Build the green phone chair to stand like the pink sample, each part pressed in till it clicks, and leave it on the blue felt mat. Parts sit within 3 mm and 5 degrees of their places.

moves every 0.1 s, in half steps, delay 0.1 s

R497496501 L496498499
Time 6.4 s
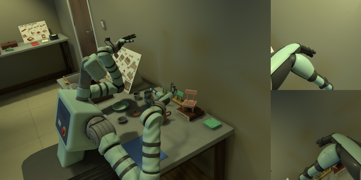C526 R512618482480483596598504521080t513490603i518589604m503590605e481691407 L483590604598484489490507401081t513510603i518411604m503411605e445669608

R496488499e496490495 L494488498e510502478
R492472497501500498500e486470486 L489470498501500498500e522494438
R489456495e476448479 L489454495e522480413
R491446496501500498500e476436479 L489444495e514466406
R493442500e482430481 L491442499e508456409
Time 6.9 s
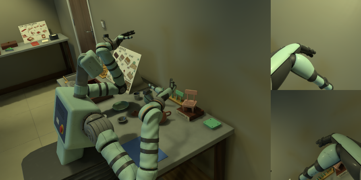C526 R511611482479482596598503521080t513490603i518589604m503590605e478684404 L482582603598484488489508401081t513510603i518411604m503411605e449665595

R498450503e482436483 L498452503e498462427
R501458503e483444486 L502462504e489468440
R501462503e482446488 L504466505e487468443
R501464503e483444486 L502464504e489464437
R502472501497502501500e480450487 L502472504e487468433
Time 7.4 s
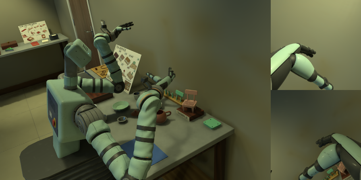C526 R511598482479482596598503522080t513490603i518589604m503590605e473667399 L482570603598484488489508401081t513510603i518411604m503411605e449652575

R503486502e481464489 L504490505e487478436
R502498504499500502500e490482493 L502502504499500502500e494492458
hold
hold
hold
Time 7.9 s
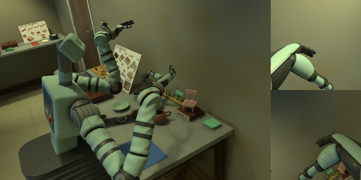C526 R513596482480483596598504521080t513490603i518589604m503590605e469660397 L483569604598485488489507401081t513510603i518411604m503411605e447647562

hold
B497496497
B491485488
B483472477
B476463469
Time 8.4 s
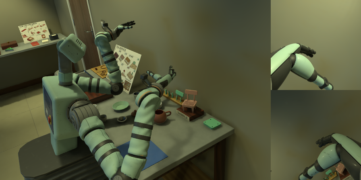C526 R512596476482484597598504519080t513490603i518589604m503590605e467660392 L486569599598484486487506401081t513510603i518411604m503410605e449647557

B473458465
B474458465
B477464470
B484475479
B493488490
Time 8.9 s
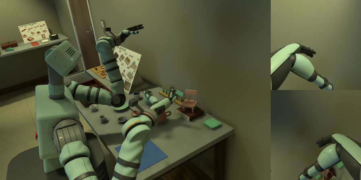C526 R506596432494482598600504507080t513490603i518589604m503590605e452659357 L495568556595485474475508404081t513510603i518411604m503411605e454647524

L499502519 B501491490
B506480478
L504496491500500500500 B509466464
B510454452
B511448446
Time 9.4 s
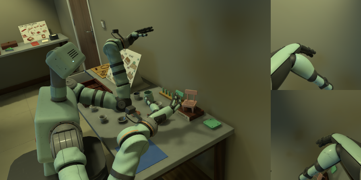C526 R509596413503483599600504497080t513490603i518589604m503590605e448659342 L509569538593484466466506406081t513510603i518411604m503410605e463647508

B511449447
B510455453
B508466463
B505481478
hold
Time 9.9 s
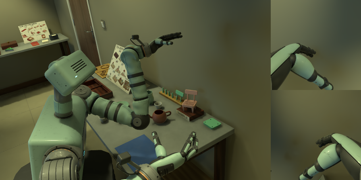C526 R511597367520482596598504480080t513490603i518589604m503590605e437659309 L533568490585485450450507413081t513510603i518411604m503410605e482647469

hold
hold
R499498497
hold
hold
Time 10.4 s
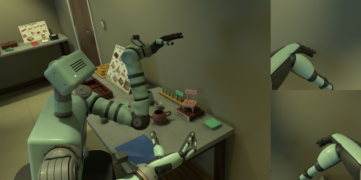C526 R510596368521483596598504480080t513490603i518589604m503590605e436659307 L533568491585484450450507414081t513510603i518411604m503410605e483647467

hold
hold
hold
hold
hold
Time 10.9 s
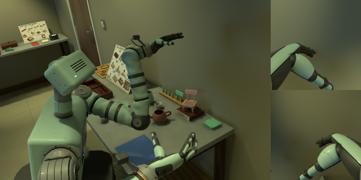C526 R510596368520483596598504480080t513490603i518589604m503590605e436659307 L533568490585484450450507414081t513510603i518411604m503410605e483647467

Li499500500m500510501
Li497500500m500537490
Li496500500m501550470
Li496500500m502539461
Lm502519469
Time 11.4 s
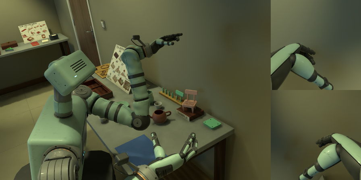C526 R510596368521483596598504480080t513490603i518589604m503590605e436659307 L533568490585484450450507414065t513510603i515411604m504454588e483647467

Lm501505485
Lm500502494
Lm500500496
L497502508502500501500t500495501i500505501
L501510520505502503500t500490501i500511501e508510532
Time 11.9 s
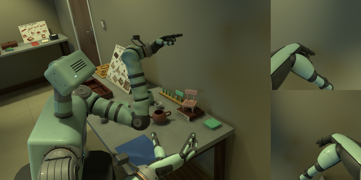C526 R510596368521483596598504480080t513490603i518589604m503590605e436659307 L533569490585485449450507414060t513510603i513412604m505463563e483647467

L504520534509504508500t500488501i500512501e513516557
L508530546513504513500t500487500i500509499e513520574
L511538560516506516500t500488500i500508499e510524593
L515548572521508519500t500488500i500510500e503528615
L515554579524508521500t500489500i500510500m500500499e492530627
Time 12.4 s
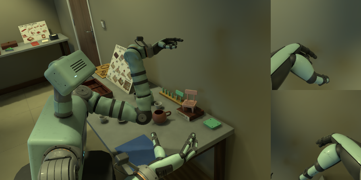C526 R510596368520483596598504480080t513490603i518589604m503590605e436659307 L536578502584500445446511417034t513493604i513429605m505463563e486651483

L515556582523508523500t500499500i500501500m500501500e485524610
L516556580523508523500t500498500i500501500
L516554578524508521500t501486498i502517497m500500499
L516554578524508521500t499500500i500502500m500499500
L517556579523508523500t500501500
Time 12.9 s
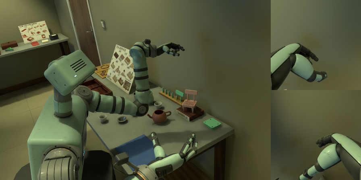C526 R510596368521483596598504480080t513490603i518589604m503590605e436659307 L541595523576531443436517425016t513481604i514442605m505464562e482656509

L517556579523508523500m500500501
L515556579524508521500
L508556578526508522500t500501500
L501558575525506524500e481494543
L492558574526506522500e482496538
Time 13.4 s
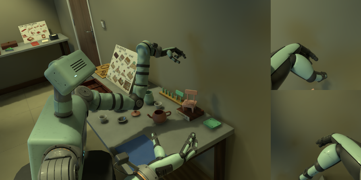C526 R510596368520483596598504480080t513490603i518589604m503590605e436659307 L545613545561559448426519435024t513486604i513436605m505463563e477656525

L483558573526508522500e478498541
L474558572523506523500
L467554567524506521500
L463556567526508522500
L463556567523508523500
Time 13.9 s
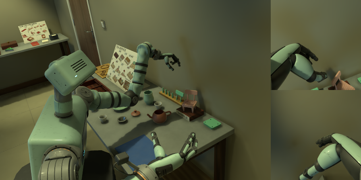C526 R510596368520483596598504480080t513490603i518589604m503590605e436659307 L538631565542582461418516445024t513486604i513436605m505463563e470656536

L461556566523506523500
L461556566524506521500
L461556566524508521500e473504523
L462558564526508522500
L463556562526506522500
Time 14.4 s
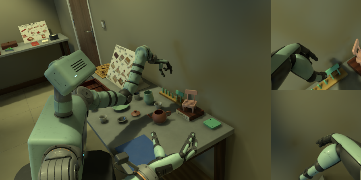C526 R510596368520483596598504480080t513490603i518589604m503590605e436659307 L527648585521595478411509455024t513486604i513436605m505463563e461657545

L465554561523506520500
L468548556521506519500
L473538544518504517500
L479528532514504512500
L487516520510502507500
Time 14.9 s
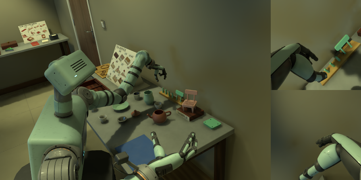C526 R510596368520483596598504480080t513490603i518589604m503590605e436659307 L518662600503600497408501461024t513486604i513436605m505463563e453658551

L491508511505502503500
hold
L498498499
hold
L498496499
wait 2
L497494498
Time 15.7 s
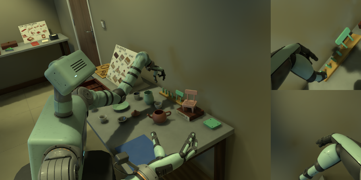C526 R510596368520483596598504480080t513490603i518589604m503590605e436659307 L517665602500600500407500462024t513486604i513436605m505463563e451658552

L497492498
hold
hold
L506504499500502500500
L517514499500504500500
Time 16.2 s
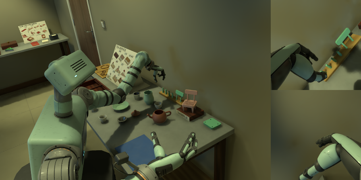C526 R510596368520483596598504480080t513490603i518589604m503590605e436659307 L517664602500600500407500462024t513486604i513436605m505463563e451658552

L527522499500508500500
L534530499500510500500
L537532498500510500500
L534528499501510498500
L527520499501508498500
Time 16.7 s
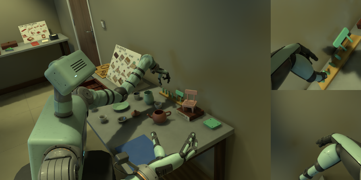C526 R510596368521483596598504480080t513490603i518589604m503590605e436659307 L525671602499600499405499469024t513486604i513436605m505463563e455655551

L517514499501506498500
L507506500
hold
hold
L499510497t500497500i500503500
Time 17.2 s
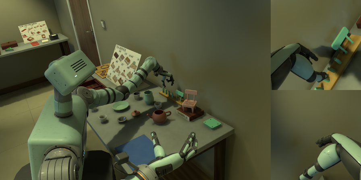C526 R510596368521483596598504480080t513490603i518589604m503590605e436659307 L530676603500600500403500474024t513486604i513436605m505463563e457653550

L499526497500502500500t500495500i500505500
L497534498t500495500
L497538498t500495500i500505500
L498536499t500496500i500505500
L498528499t500496500i500505500
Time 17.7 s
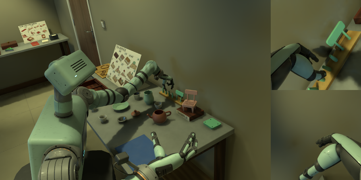C526 R510596368521483596598504480080t513490603i518589604m503590605e436659307 L530683602500600500403500475017t513481605i513441605m505463563e456656550

L498518499t500496500i500505500
L497512498t500496500i500505500
L497506498t500496500i500505500
L498500499t499496500i500506500
Lt499495500i500506500
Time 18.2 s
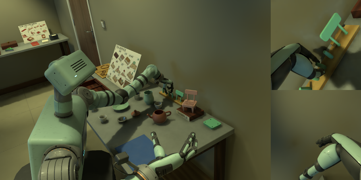C526 R510596368521483596598504480080t513490603i518589604m503590605e436659307 L530689602500600500403500475007t513476605i513448606m505463563e455658549

Lt500495500i501506500
Lt500495500i501506500
Lt501497499i501505498m500500499
Lt501494498i501508497m500500497
Li501507497
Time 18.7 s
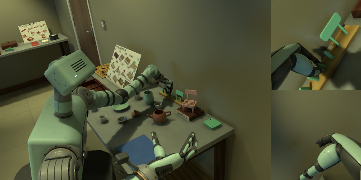C526 R510596368521483596598504480080t513490603i518589604m503590605e436659307 L530689602500600500403500475001t512472605i514453606m505463563e455658549

Li501504498m500500497
Li501503498m500500497
L497498498i501503498
hold
Li500503498m500500497
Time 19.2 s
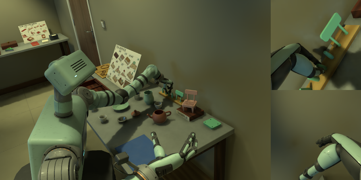C526 R510596368521483596598504480080t513490603i518589604m503590605e436659307 L530689602500600500403500475002t513474605i514456606m505463558e455658549

hold
hold
L498490499
L498478499
L498460499
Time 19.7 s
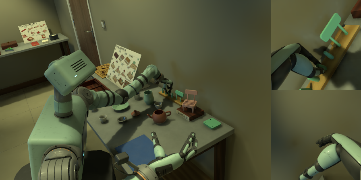C526 R510596368521483596598504480080t513490603i518589604m503590605e436659307 L530689602500600500403500475002t513474605i514456606m505463555e455658549

L498444496
L499424494
L499410494
L503402492
L506400484
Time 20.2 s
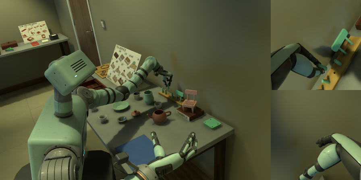C526 R510596368520483596598504480080t513490603i518589604m503590605e436659307 L530672601500600500403500475002t513474605i514456606m505463555e457652550

L515408467
L528422447500498500500
L538448429500496500500
L544472416500496500500e540508457
L547486411500496500500
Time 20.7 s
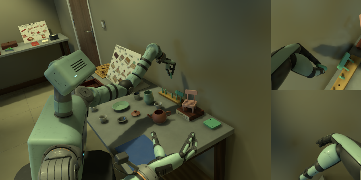C526 R510596368521483596598504480080t513490603i518589604m503590605e436659307 L537651590500600500404500473002t513474605i514456606m505463555e465644547

L548494410500496500500
L547498411498496499500
L549498412498496499500
L547498411500496500500
L547498411500496500500
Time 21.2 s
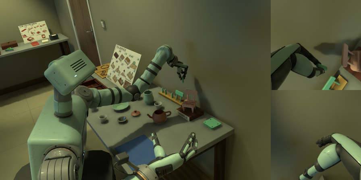C526 R510596368521483596598504480080t513490603i518589604m503590605e436659307 L551649566500600501405500469002t513474605i514456606m505463555e475648534

L547498411498496499500
L547498411498496499500
L546504413500496500500
L544514416500494500500
L540536426
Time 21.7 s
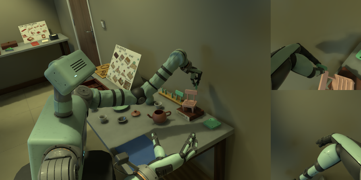C526 R510596368521483596598504480080t513490603i518589604m503590605e436659307 L565650541500600501406500465002t513474605i514456606m505463555e483646521

L533560440
L520582463t502492497i501502498
L507592483
L502582494
L499566497498498499500i501506498
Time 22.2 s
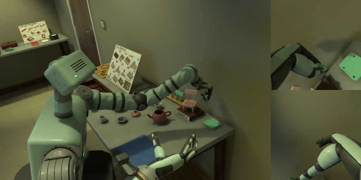C526 R510596368521483596598504480080t513490603i518589604m503590605e436659307 L573669527499600501407500463001t513472604i514453606m505463555e483652514

L496548499
L496532499
L497514501
L499502502
hold
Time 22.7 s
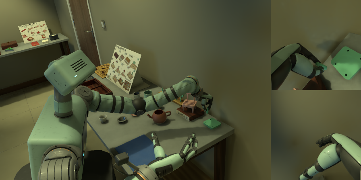C526 R510596368521483596598504480080t513490603i518589604m503590605e436659307 L573681526500600500408500462001t514471604i514453606m505463555e481657514

hold
Lt500495499
hold
L496496502
hold
hold
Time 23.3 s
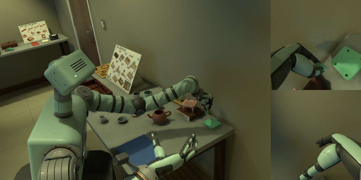C526 R510596368521483596598504480080t513490603i518589604m503590605e436659307 L574681526500600500408500462001t514472604i514453606m505463555e481657514

hold
L501502496
L503506488
L507510483501500498500
L508510481
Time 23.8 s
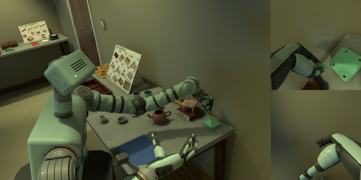C526 R510596368521483596598504480080t513490603i518589604m503590605e436659307 L574683524500600500408500462001t513472604i514453606m505463555e481657513

L506508484499500497500
L504504491
L501506496
L498510499
L497510501
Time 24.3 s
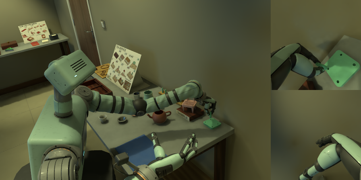C526 R510596368521483596598504480080t513490603i518589604m503590605e436659307 L576686521501600500408501462001t513472604i514453606m505463555e482657511

L497506501
L496504502
L496504502
hold
hold
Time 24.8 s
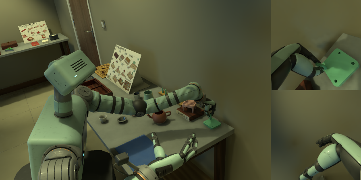C526 R510596368521483596598504480080t513490603i518589604m503590605e436659307 L576688521501600500408501462001t513472604i514453606m505463555e481658511

hold
L497500501t500497500i500503499
L497502501t501500500i500501500
Lt500501500i500499500
Lt500502500i500498500
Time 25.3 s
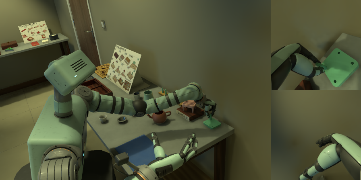C526 R510596368521483596598504480080t513490603i518589604m503590605e436659307 L577689521501600500408501462002t514472604i514452606m505463555e481658511

L497496501t500502500i500498500
L497494501t500503500i500497500
L497490501t500505500i499492500m500500502
L496488502t500503500i499494499m500500504
L496482499t499501500
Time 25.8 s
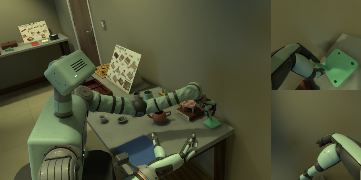C526 R510596368521483596598504480080t513490603i518589604m503590605e436659307 L577688521501600500407501462009t513477604i514447606m505463556e481658511

L495474497499500502500m500499503
L501468498m500500502
L509468504501500503500m500500502
L514478507m500500502
L515492510499500502500m500500502
